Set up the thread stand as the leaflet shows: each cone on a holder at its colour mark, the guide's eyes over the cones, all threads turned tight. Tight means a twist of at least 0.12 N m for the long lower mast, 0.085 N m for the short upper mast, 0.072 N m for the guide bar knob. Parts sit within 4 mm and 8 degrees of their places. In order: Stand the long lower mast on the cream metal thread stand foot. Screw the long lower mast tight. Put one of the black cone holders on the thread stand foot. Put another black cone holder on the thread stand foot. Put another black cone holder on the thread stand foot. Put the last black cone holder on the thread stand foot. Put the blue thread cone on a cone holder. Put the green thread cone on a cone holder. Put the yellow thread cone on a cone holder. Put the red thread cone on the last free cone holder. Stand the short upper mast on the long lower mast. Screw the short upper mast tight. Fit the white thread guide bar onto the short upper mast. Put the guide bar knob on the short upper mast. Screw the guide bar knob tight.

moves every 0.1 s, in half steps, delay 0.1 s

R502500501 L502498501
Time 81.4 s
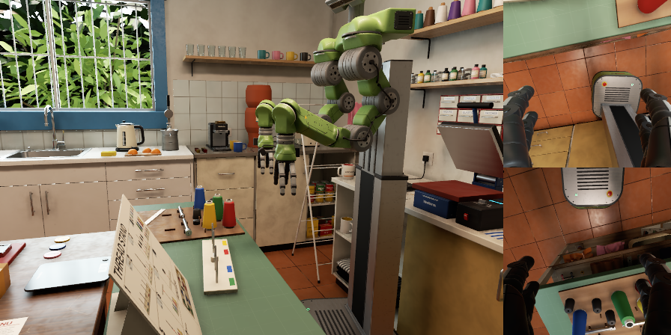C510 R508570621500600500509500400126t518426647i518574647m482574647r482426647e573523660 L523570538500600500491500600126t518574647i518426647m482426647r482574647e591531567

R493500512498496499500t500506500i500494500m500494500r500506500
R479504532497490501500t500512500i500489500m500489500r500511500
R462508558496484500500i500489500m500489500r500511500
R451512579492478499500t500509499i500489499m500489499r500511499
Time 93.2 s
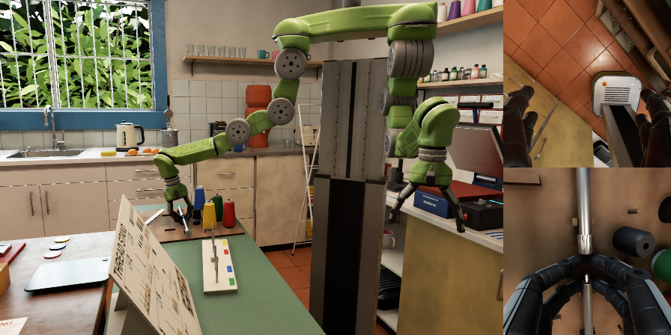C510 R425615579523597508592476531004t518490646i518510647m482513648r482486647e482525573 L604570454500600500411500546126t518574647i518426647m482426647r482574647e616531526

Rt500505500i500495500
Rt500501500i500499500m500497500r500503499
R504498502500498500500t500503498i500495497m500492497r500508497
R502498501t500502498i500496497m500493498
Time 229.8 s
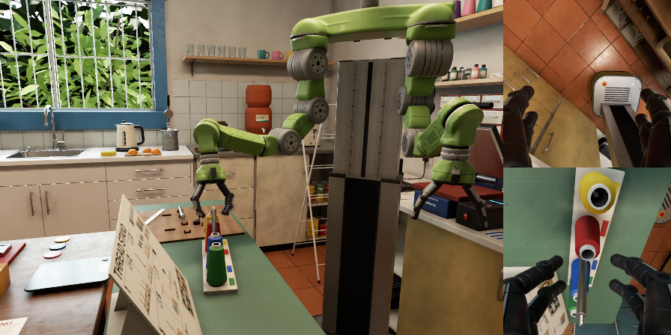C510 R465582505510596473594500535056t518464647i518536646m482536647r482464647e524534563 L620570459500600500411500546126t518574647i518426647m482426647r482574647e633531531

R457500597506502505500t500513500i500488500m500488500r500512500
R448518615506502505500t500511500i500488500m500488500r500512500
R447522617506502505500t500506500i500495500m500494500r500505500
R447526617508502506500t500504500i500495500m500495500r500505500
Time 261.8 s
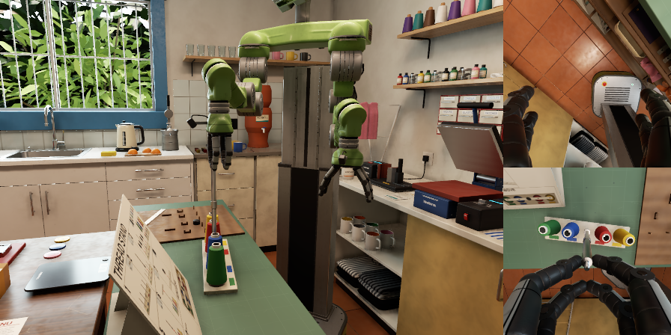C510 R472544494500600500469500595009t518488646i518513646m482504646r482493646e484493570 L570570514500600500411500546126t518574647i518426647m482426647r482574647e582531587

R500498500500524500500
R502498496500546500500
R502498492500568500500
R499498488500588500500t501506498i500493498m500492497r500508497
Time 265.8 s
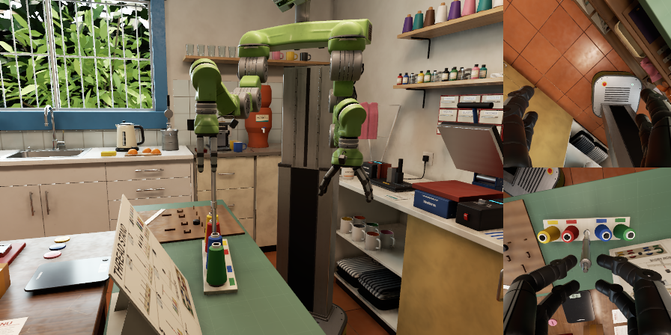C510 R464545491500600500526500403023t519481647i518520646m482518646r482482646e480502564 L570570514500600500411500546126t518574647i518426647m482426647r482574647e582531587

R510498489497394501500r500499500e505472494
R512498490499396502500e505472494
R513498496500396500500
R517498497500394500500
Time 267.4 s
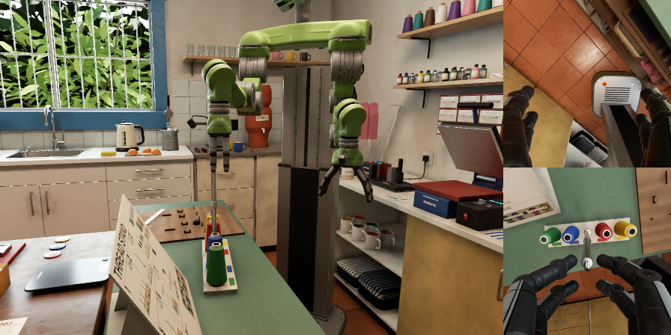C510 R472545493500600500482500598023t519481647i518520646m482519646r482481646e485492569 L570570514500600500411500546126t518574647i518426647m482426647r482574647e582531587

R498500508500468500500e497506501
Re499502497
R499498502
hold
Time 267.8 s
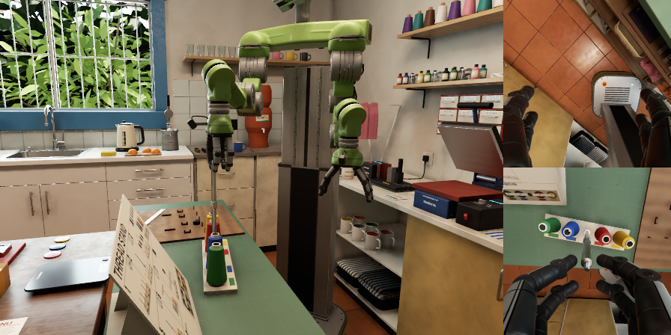C510 R472545494500600500462500593023t519481647i518520646m482519646r482481646e484493570 L570570514500600500411500546126t518574647i518426647m482426647r482574647e582531587

Rt500503500i500498500m500498500r500502500
Rt500505500i500496500m500495500r500504500
Ri500496500
Rt500505500i500496500m500495500r500504500
Rt500505500i500496500m500495500r500504500
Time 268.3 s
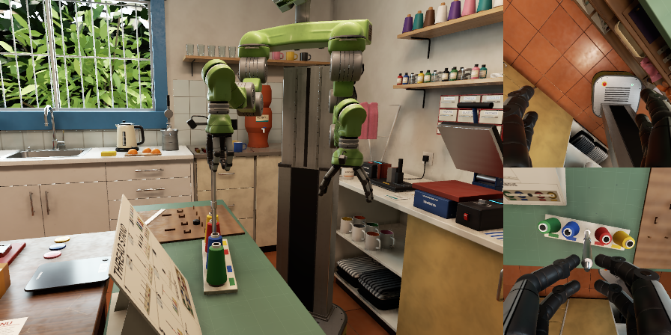C510 R472545494500600500463500593016t519485647i518517646m482516647r482483646e484493570 L570570514500600500411500546126t518574647i518426647m482426647r482574647e582531587

Rt500505500i500496500m500495500r500504500
Rt500499500i500500501m500495500r500504500
Rm500495500r500504500
Ri500500499m500495500r500504500
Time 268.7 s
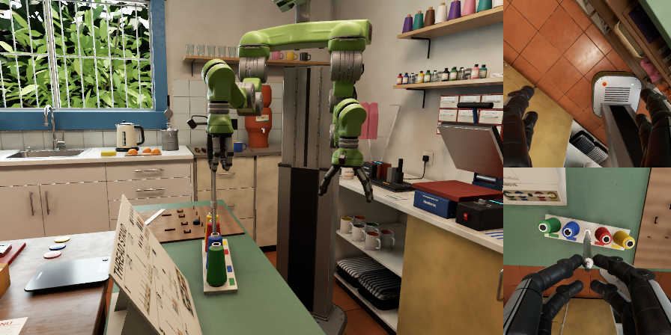C510 R472545494500600500463500593011t519488647i518515647m482510647r482488646e484493570 L570570514500600500411500546126t518574647i518426647m482426647r482574647e582531587

Ri500500499m500495500r500504500
Rr500505500
Rt500501500r500505500
Rt500503499i500497499m500497498r500502499
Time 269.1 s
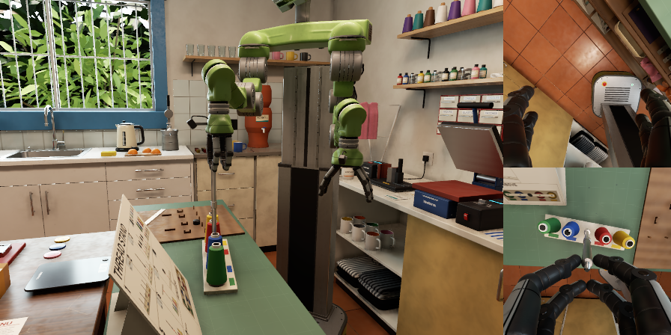C510 R472545494500600500463500593013t519486647i518515646m482506647r482491647e484493570 L570570514500600500411500546126t518574647i518426647m482426647r482574647e582531587

Rt500506498i500492498m500491496r500507497
Rt500509496i500487495m500486493r500512494
Rt500510496i500486495m500486493r500513494
R501498503500502500500
R502498501500510500500
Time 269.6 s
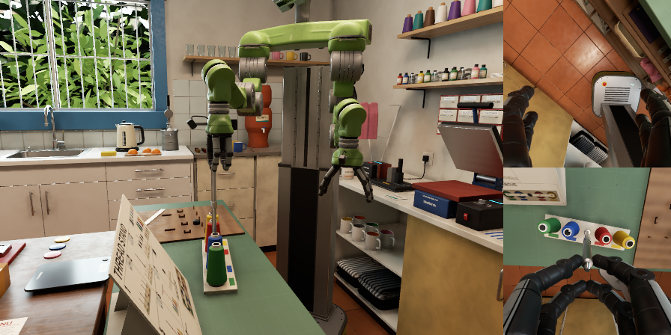C510 R472545494500600500463500593009t519488646i518513646m482504646r482493646e484493570 L570570514500600500411500546126t518574647i518426647m482426647r482574647e582531587

R501498498500524500500
R502498496500546500500
R502498492500568500500
R499498488500588500500
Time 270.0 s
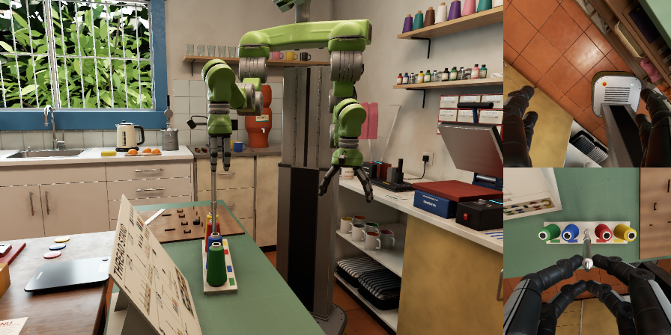C510 R472545493500600500487500599009t519488646i518513646m482504646r482493646e484493569 L570570514500600500411500546126t518574647i518426647m482426647r482574647e582531587

R497498487500602500500
R495498488498610499500
R492498489500610500500
R488498492500610500500
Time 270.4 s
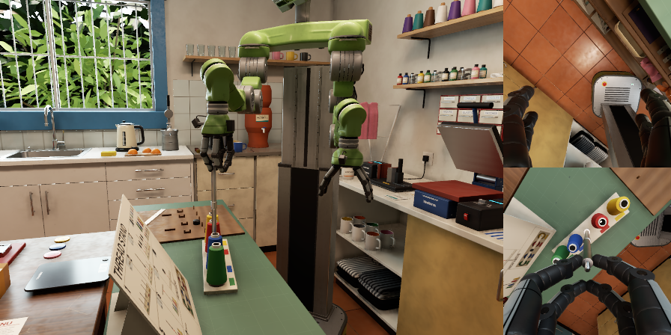C510 R472545490501600500558500582009t519488646i518513646m482504646r482493646e484496565 L570570514500600500411500546126t518574647i518426647m482426647r482574647e582531587

R486498493500610500500
R487498495500610500500
R485498499500610500500
R485498503500610500500
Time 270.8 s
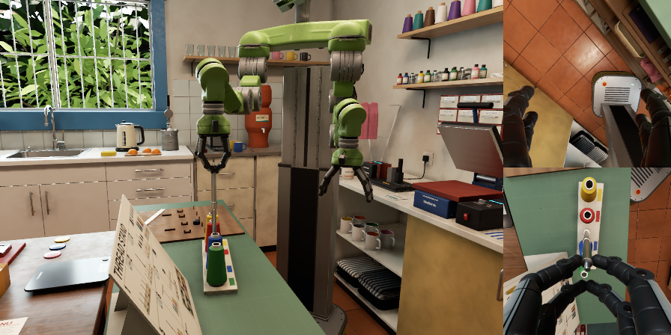C510 R468545488501600500599499515009t519488646i518513646m482504646r482493646e482498562 L570570514500600500411500546126t518574647i518426647m482426647r482574647e582531587

R486498506500610500500
R487498509500610500500
R487498512500610500500
R490498515500610500500
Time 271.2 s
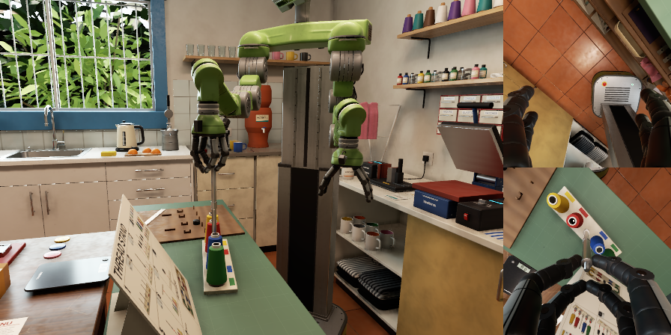C510 R465545489500600500579499439009t519488646i518513646m482504646r482493646e480501562 L570570514500600500411500546126t518574647i518426647m482426647r482574647e582531587

R494498517500610500500
R495498518501610498500
R499498520501610498500
R502498519500612500500
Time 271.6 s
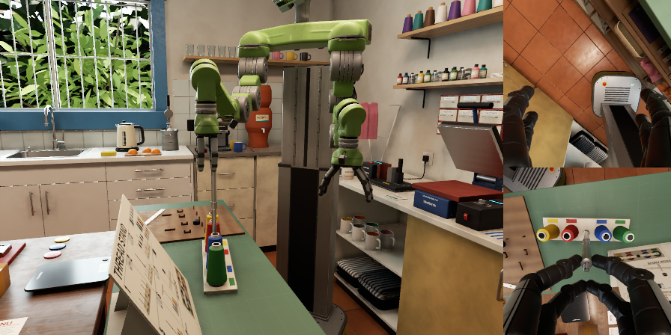C510 R463545492501600500512500401009t519488646i518513646m482504646r482493646e479505564 L570570514500600500411500546126t518574647i518426647m482426647r482574647e582531587

R506498519500610500500e503504513
R509498518501610498500e505500512
R512498515501606498500e504504509
R511498510500586500500e504508505
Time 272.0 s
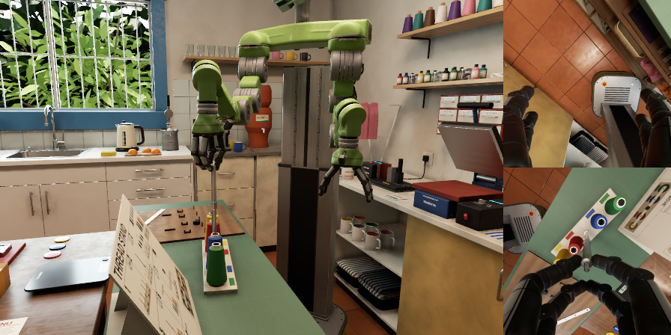C510 R464545495501600499436500423009t518488646i518513646m482504646r482493646e480508566 L570570514500600500411500546126t518574647i518426647m482426647r482574647e582531587

R510498507502560501500e504506502
R506498505500532500500e501504498
R504498502500510500500e498502499
Re498498499
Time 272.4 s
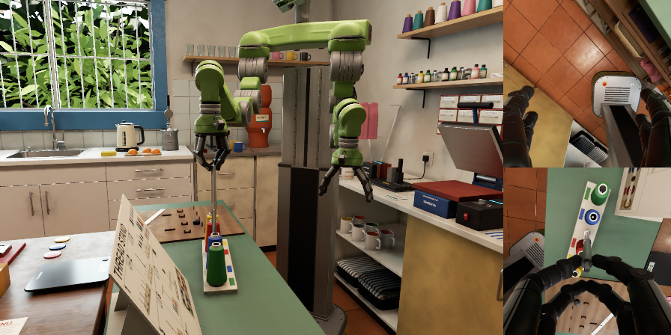C510 R466545496500600499412500452009t518488646i518513646m482504646r482493646e481509567 L570570514500600500411500546126t518574647i518426647m482426647r482574647e582531587

hold
R501498503
hold
Rt500507497i500491496m500490495r500510495
R501498503500496500500t500502499i500497499m500497499r500503499
R499498502500492500500t500499500i500501500m500501500r500499500
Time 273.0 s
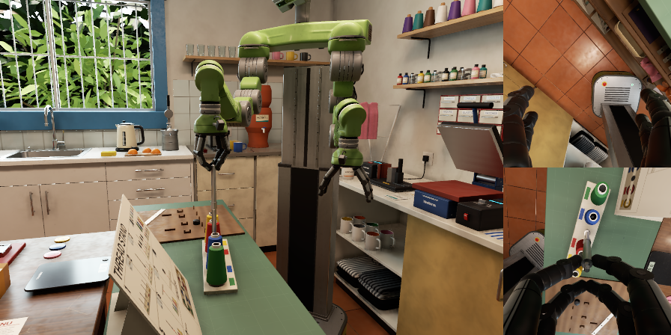C510 R466545496500600500412500452009t518488646i518513646m482504646r482493646e481509567 L570570514500600500411500546126t518574647i518426647m482426647r482574647e582531587

R498498499500474500500i500501500m500501500r500499500
R495500497500452500500t500498500i500502500m500502500r500498500
R492500494500426500500t500498500i500502500m500502500r500498500
R490498493498408499500t500494500i500505500m500507500r500493500
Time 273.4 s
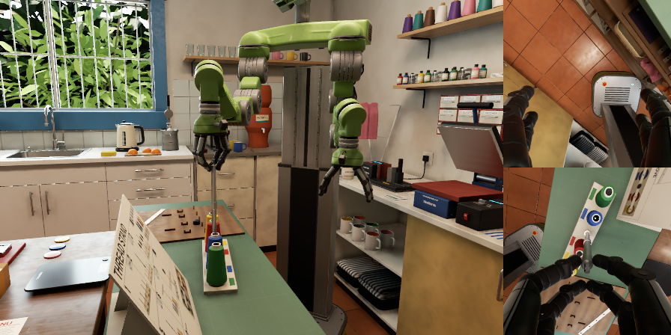C510 R465545495500600500423500436013t518486647i518515646m482506647r482491647e480508567 L570570514500600500411500546126t518574647i518426647m482426647r482574647e582531587

R491498491498398499500t500494500i500506500m500512500r500490500
R494498490499396502500t500496500i500503500m500511500
R497498487499396502500t500499500m500508500
R502498487498396499500
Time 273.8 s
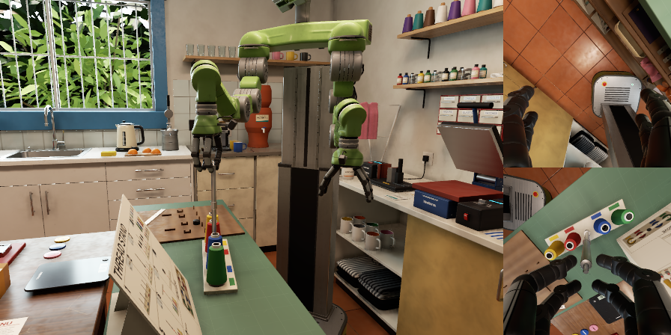C510 R463545493500600500483500401024t518480647i518520646m482515646r482483647e480504565 L570570514500600500411500546126t518574647i518426647m482426647r482574647e582531587

R505498487498396499500
R508498488499396502500
R510496489499396502500
R513498493500396500500
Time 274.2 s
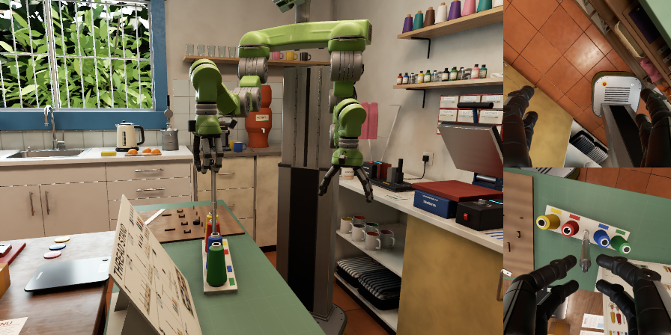C510 R464545489500600500556500417023t518480647i518519646m482519646r482481647e480500563 L570570514500600500411500546126t518574647i518426647m482426647r482574647e582531587

R513498496498396499500
R514498498498396499500
R515498501498396499500
R516498504499396502500
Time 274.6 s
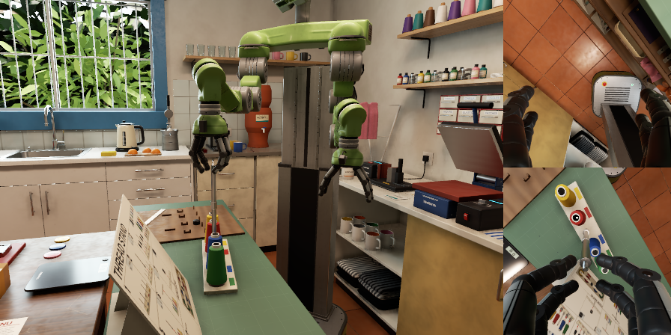C510 R467545488501600500598499479023t518480647i518519646m482519646r482481647e481496563 L570570514500600500411500546126t518574647i518426647m482426647r482574647e582531587

R516498508499396502500
R515498510500396500500
R514498512500396500500
R511500514500396500500
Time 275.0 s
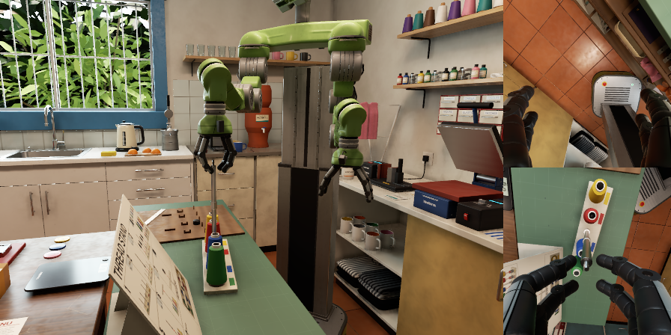C510 R470545488500600500585500553023t518480647i518519646m482519646r482481647e483494564 L570570514500600500411500546126t518574647i518426647m482426647r482574647e582531587

R507500517500396500500
R506498519500396500500
R503498520498396499500
R500498518498400499500
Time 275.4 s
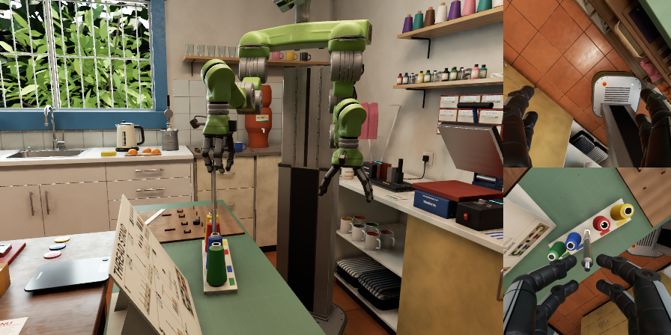C510 R472545491500600500525500597023t518480647i518519646m482519646r482481647e484492567 L570570514500600500411500546126t518574647i518426647m482426647r482574647e582531587

R496498516500420500500e498506508 Le499498497
R496498512500442500500e498508504
R498500508500468500500e500504500
Re501498498
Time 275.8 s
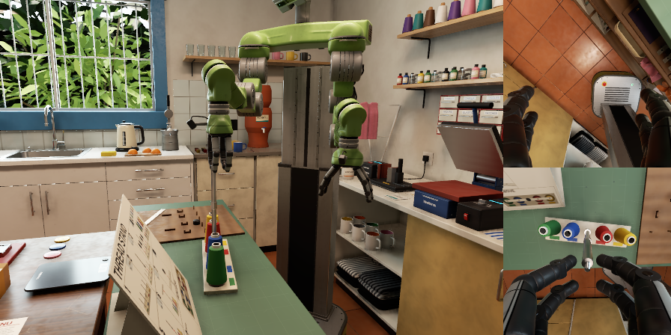C510 R472545494501600500466501594023t518480647i518519646m482519646r482481647e484493570 L570570514500600500411500546126t518574647i518426647m482426647r482574647e582531587

R501498503
hold
hold
hold
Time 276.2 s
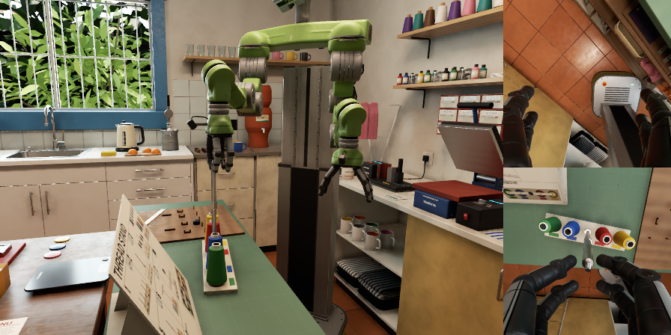C510 R472545494501600500461500592023t518480647i518519646m482519646r482481647e484493570 L570570514500600500411500546126t518574647i518426647m482426647r482574647e582531587

Rt500505500i500495500m500495500r500505500
hold
Rt500505500r500505500
Rt500505500i500495500m500495500r500505500
Rt500505500i500495500m500495500r500505500
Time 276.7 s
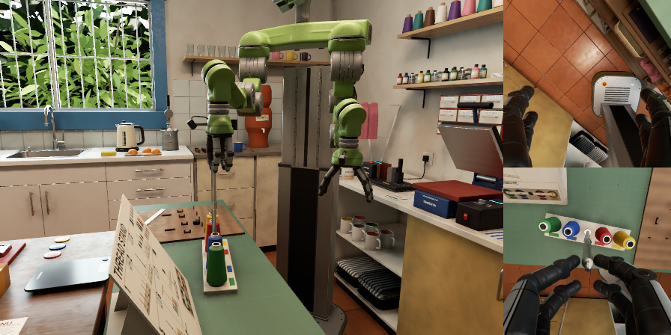C510 R472545494501600500462500592015t518485647i518516647m482515646r482485647e484493570 L570570514500600500411500546126t518574647i518426647m482426647r482574647e582531587

Rt500505500i500500499m500495500r500505500
Rt500500499i500501500m500495500r500506500
Rt500500499m500495500r500506500
Ri500499500m500495500r500506500
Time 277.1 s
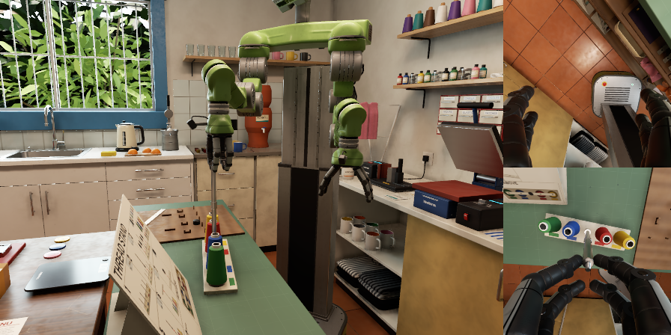C510 R472545494501600500462500592012t518488647i518516647m482510647r482490647e484493570 L570570514500600500411500546126t518574647i518426647m482426647r482574647e582531587

Rt500502499i500497499m500498499r500502499
Rt500506498i500492497m500494497r500506496
Rt500509497i500487495m500489494r500511494
R499498502500506500500t500510497i500486495m500488494r500512494
R500498500500516500500
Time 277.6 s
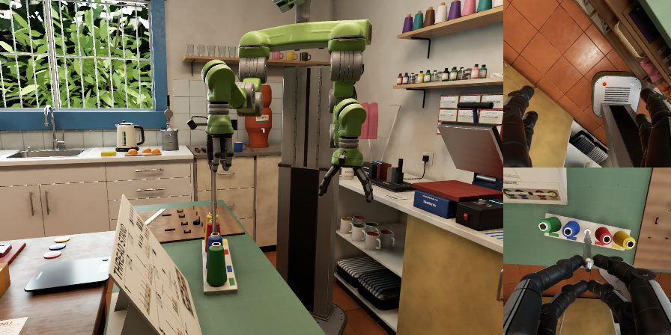C510 R472545494501600500462500592010t518489646i518515646m482506646r482494646e484493570 L570570514500600500411500546126t518574647i518426647m482426647r482574647e582531587

R501498498500536500500i500487495
R503498495500558500500t500509496
R500498491500578500500
R498498490500596500500
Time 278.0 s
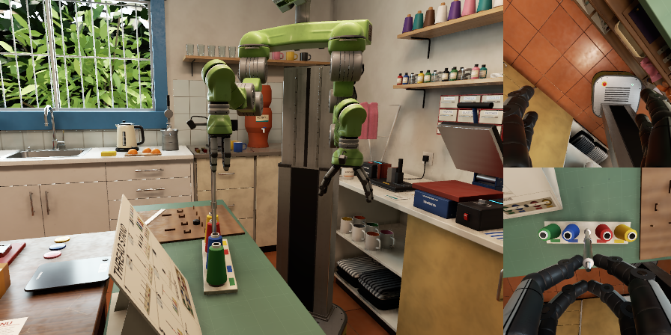C510 R472545493501600500486500599009t518489647i518514647m482506646r482495646e484494568 L570570514500600500411500546126t518574647i518426647m482426647r482574647e582531587

R495498488500606500500
R492498489500610500500
R491498491500610500500
R488498494500610500500
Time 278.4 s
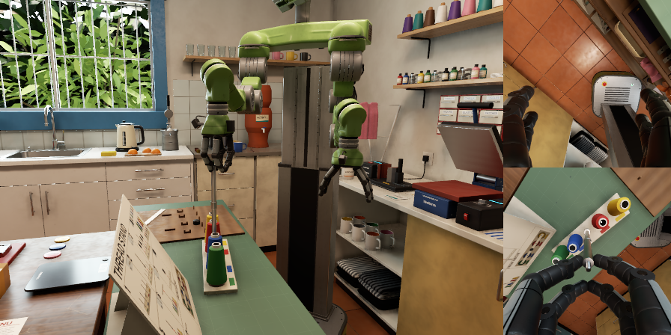C510 R471545489500600500556500583009t518489646i518514647m482506646r482495646e484496565 L570570514500600500411500546126t518574647i518426647m482426647r482574647e582531587

R487500495500610500500
R485498499500610500500
R485498503500610500500
R486498506500612500500
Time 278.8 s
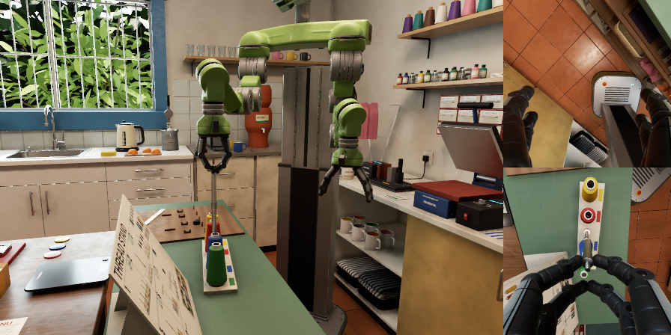C510 R468545488500600500599500517009t518489647i518514647m482506646r482495646e482498562 L570570514500600500411500546126t518574647i518426647m482426647r482574647e582531587

R485498508500610500500
R487498512500610500500
R488498514500610500500
R492498516500610500500
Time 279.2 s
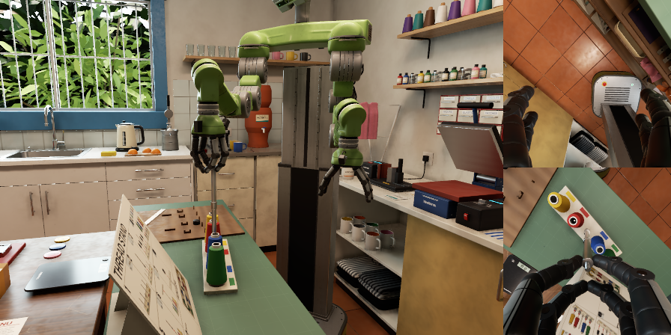C510 R465545489500600500580500440009t518489647i518514646m482506646r482495646e480502562 L570570514500600500411500546126t518574647i518426647m482426647r482574647e582531587

R494500517500610500500
R497500519500610500500
R502498519501610498500
R504500518501610498500e499512511
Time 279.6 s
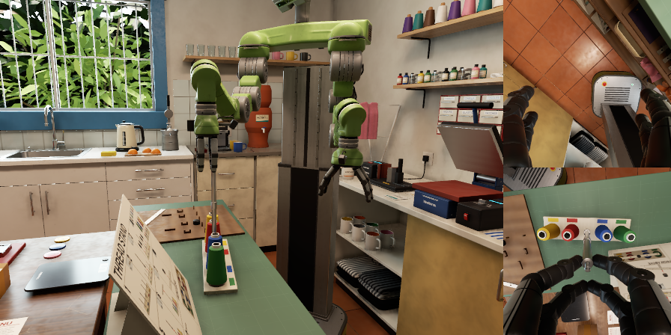C510 R463545492500600500513500401009t518489647i518514646m482506646r482495646e479506564 L570570514500600500411500546126t518574647i518426647m482426647r482574647e582531587

R507500517500610500500e503504513
R510498516500610500500e505506512
R511498514500598500500e505510507
R509500509500574500500
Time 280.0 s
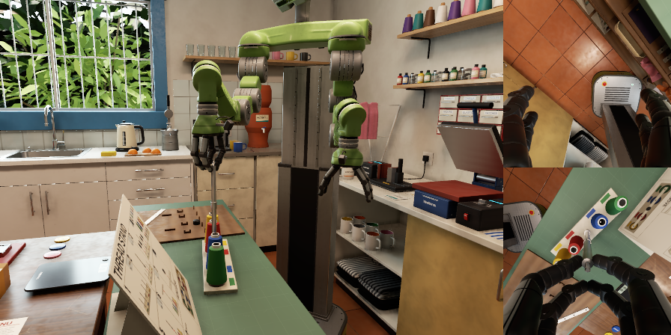C510 R464545495501600500437500422009t518489647i518514646m482506646r482495646e480508567 L570570514500600500411500546126t518574647i518426647m482426647r482574647e582531587

R506498505500546500500
R503498504
hold
R498498504500500500500i499488496
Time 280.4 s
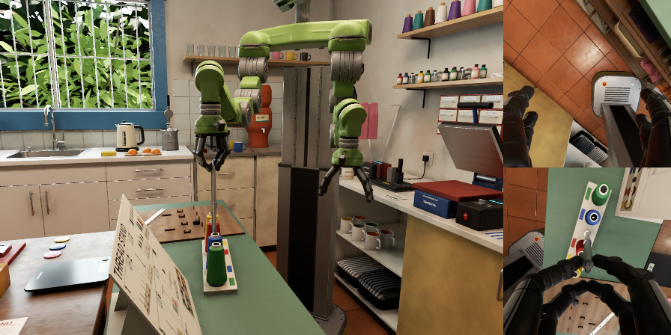C510 R466545496500600500413500450009t517489647i518514646m482506646r482495646e481510567 L570570514500600500411500546126t518574647i518426647m482426647r482574647e582531587

Ri499488496
Ri499489496
Rt501508497i499491497m500492496r500509496
R499498502500498500500t500503499i500497499m500497499r500503499
R499498502500492500500t500499500i500501500m500501500r500499500
R496500503500474500500t500499500m500501500
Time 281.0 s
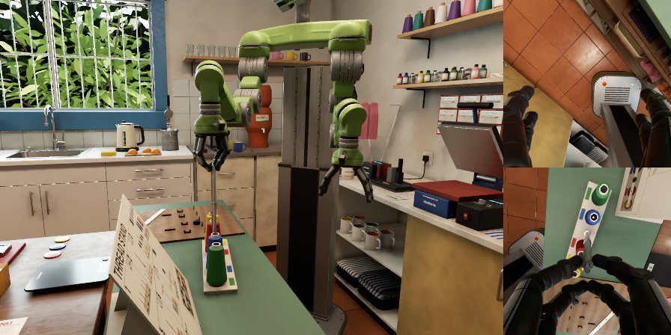C510 R466545496501600500414500449010t518488647i518514647m482507646r482494646e481510567 L570570514500600500411500546126t518574647i518426647m482426647r482574647e582531587

R494500499500454500500t500498500i500502500m500502500r500498500
R491498495500426500500t500498500i500502500m500502500r500498500
R491496491500406500500t500494500i500506500m500507500r500493500
R493498492498416499500t500493499m500510500r500489500
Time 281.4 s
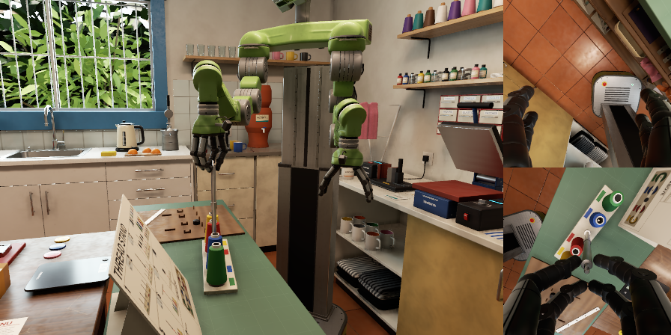C510 R464545495501600500442500419015t518485647i518516647m482509646r482492646e480508566 L570570514500600500411500546126t518574647i518426647m482426647r482574647e582531587

R496500495498440499500t501495500i500503500
R498498499499470502500t501499500m500506501
R501496503499490502500i500499500r500497501
hold
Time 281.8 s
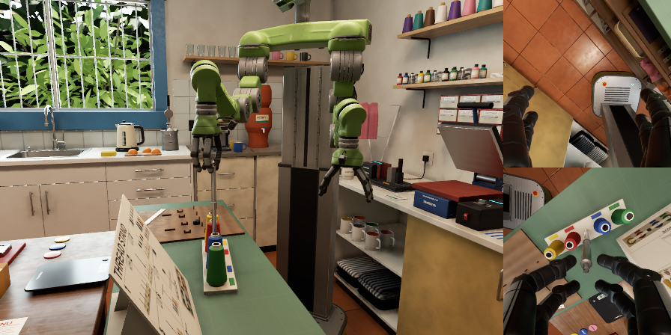C510 R463545493500600500475500403024t519480647i518520647m482518646r482482646e480506565 L570570514500600500411500546126t518574647i518426647m482426647r482574647e582531587

Rm500501500
Rt500503500i500497500m500497500r500503500
Rt500506500i500494500m500495500r500506500
hold
Rt500506500i500494500m500495500r500506500
